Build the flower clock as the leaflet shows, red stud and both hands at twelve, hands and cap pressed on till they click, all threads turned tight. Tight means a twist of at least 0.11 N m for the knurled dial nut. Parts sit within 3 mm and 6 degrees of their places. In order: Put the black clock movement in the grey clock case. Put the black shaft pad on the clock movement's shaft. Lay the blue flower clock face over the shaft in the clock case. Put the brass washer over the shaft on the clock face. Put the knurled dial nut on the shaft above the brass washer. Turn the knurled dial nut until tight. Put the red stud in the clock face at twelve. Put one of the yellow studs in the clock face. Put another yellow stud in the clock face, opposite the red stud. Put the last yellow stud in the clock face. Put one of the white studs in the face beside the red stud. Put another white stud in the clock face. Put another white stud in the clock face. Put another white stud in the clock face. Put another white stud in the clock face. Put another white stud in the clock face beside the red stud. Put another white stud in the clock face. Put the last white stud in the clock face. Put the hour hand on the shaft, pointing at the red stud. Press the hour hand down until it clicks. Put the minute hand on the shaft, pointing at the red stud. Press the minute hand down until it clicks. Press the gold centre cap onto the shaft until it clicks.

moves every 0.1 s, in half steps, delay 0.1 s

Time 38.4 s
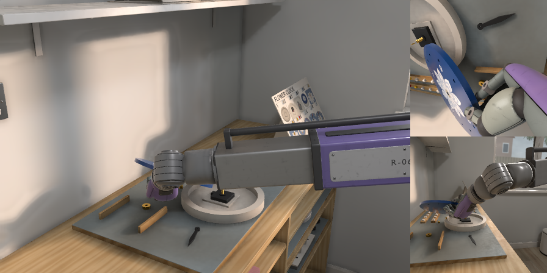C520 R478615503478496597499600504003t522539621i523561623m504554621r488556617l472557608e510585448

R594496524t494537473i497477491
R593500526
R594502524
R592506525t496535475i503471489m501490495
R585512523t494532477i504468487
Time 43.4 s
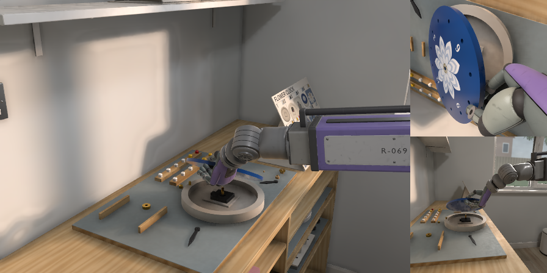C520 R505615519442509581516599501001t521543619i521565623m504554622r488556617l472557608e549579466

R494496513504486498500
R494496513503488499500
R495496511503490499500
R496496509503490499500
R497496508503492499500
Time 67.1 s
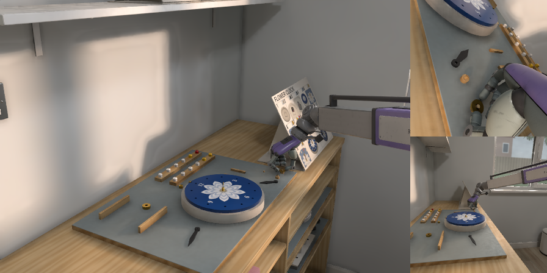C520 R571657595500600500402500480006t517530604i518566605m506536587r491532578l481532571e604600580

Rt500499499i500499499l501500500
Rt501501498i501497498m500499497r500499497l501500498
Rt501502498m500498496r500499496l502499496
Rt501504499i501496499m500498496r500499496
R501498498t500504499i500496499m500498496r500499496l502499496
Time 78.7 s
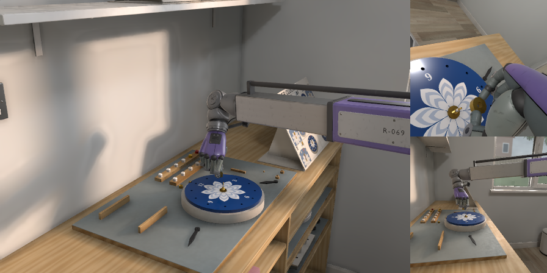C520 R513636539498600500487500401004t518530604i518565605m507533576r492529569l483531561e531582548

R513512502499490497500
hold
hold
hold
R501504498
R501510498
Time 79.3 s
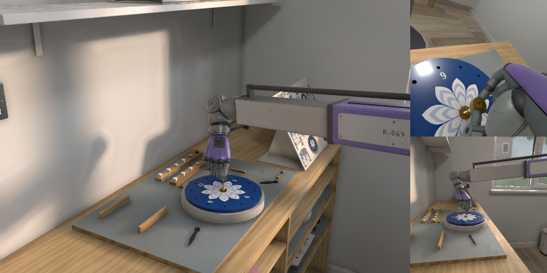C520 R516638540500600500494500400004t518530604i518565605m507533576r492529569l483531561e531585549

R501514498
R501514498
R501512498
R501510498
R503510499
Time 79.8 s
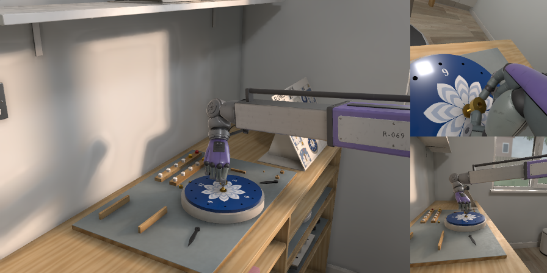C520 R515642539500600500494500400004t518530604i518565605m507533576r492529569l483531561e530588549

R502510501
R502508501t499504499r500501498
R501506498
R501506498
R503506499
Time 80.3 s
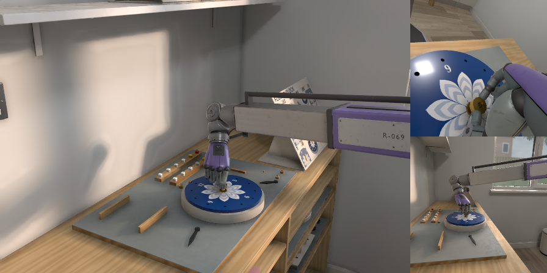C520 R515645540500600500494500400003t517531604i518565605m507533576r492529568l483531561e530590549

R503504499
R503502499
hold
hold
R502500501500524500500i501495498
R502500501500550500500t501506498i501493497m500500498r499500497l501500499
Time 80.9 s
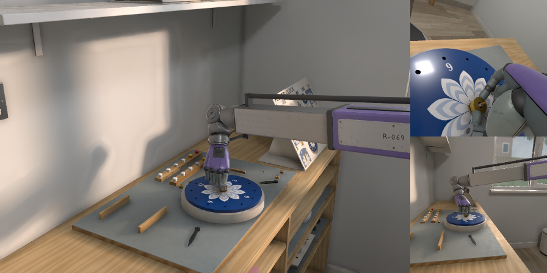C520 R516646539500600500494500400003t517531604i518566605m507533576r492530568l483531561e530592549

R504500501500582500500m500500496r499500496l501500498
R503500502502606501500l501500498
R504500501501618503500m500500496r500500497l501500498
R504500501501622503500
R504500501501620503500
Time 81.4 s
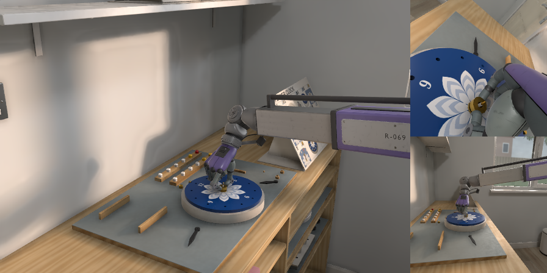C520 R516646540501600501428501431003t518531604i518565605m507533572r492529565l482530558e548591542

R504500501502620501500
R506500499502622501500
R506500499502620501500
R506500499503612502500
R504500498503604502500
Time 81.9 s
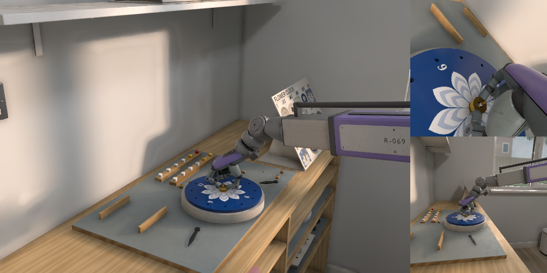C520 R517646540501600499405502531003t518531604i518565605m507533570r492529564l483530557e560590517

R502500497502600501500
R502500497503598499500
R502500497504602498500
R501500498504610498500
R501500498501618498500
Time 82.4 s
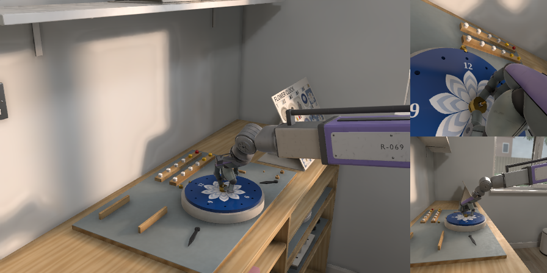C520 R517646539500600499466501594003t518531604i518565605m507533570r492529564l483530557e549590500

R501500498501622498500
R501500498502620497500
R501500498502622497500
R498500499499622497500
R498500499498622499500
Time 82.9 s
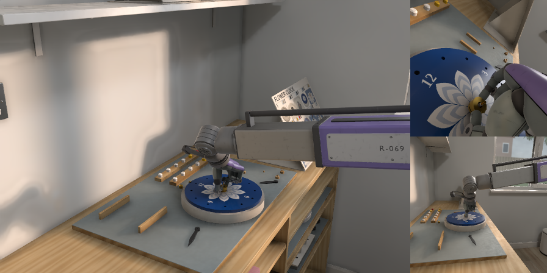C520 R517646539499600500565501576003t518530604i518565605m507533570r492529564l483530557e523591502

R500500500498612499500
R500500500498570496500
hold
R503500499498504499500
hold
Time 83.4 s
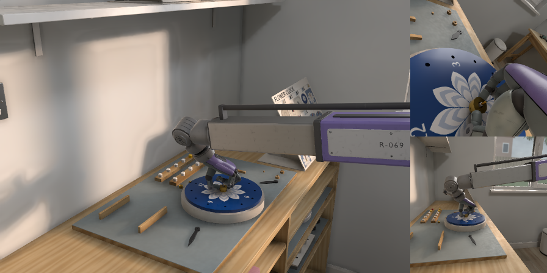C520 R516646539500600500599500512003t517531604i518565605m507533570r492529564l483530557e509592517

hold
Rt500505498i501496498r500500499
Rt500501500i500499500l501500500
Rt500499500i500501500r499500500l499500500
Rr499500500l500500501
Rt500498500i500501500r500500501l501500500
Ri500501500r501500500l501500500
Rt500496500i500503500
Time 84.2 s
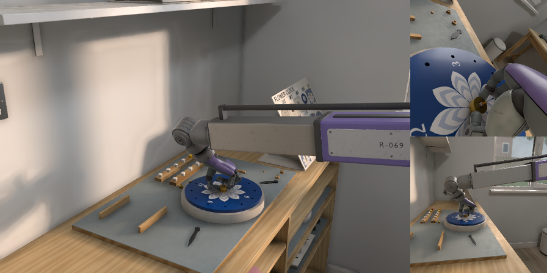C520 R516647539500600500599500512006t518529604i518566605m507533570r492529565l482530557e510592517

Ri499504500
Rm500501506r499500503l500500502
Rm500502509r499499506l500501508
R502498501500490500500m500502509r499501510l500501506
R504498501500450500500m499502508l500502509
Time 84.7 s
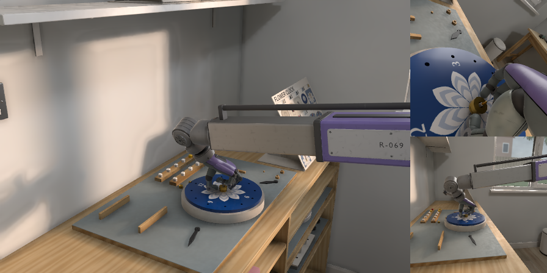C520 R516647539500600500599500512012t518525604i517571605m507534577r492529569l482531562e509592517

R504498501500410500500m499501504l500501506
R506496499500388500500m500501503r500502504l500501506
R504498501502386501500m500501503
R504498501502386501500
R503498502502384501500m500501502
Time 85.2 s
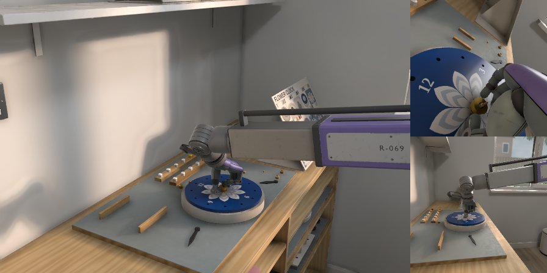C520 R517647539501600499558500581013t518525604i517571605m506536584r492532578l482532570e522591503

R503496502501382503500m500501502
R503498502501384503500m500500502
R503498502501388503500
R502498501501394503500
R501496503501398503500
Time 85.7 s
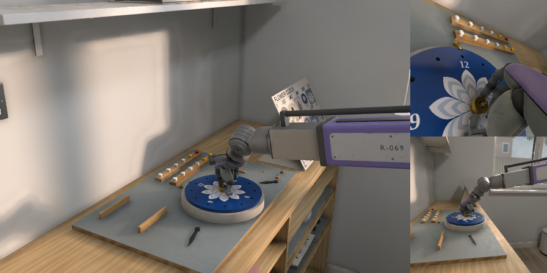C520 R517647539502600499461501592013t518525604i517571605m506536586r492532578l482532570e547591499

R502496504501402503500
R501496506499402504500
R501498503499396504500
R498498503498390503500
R499498502498388503500
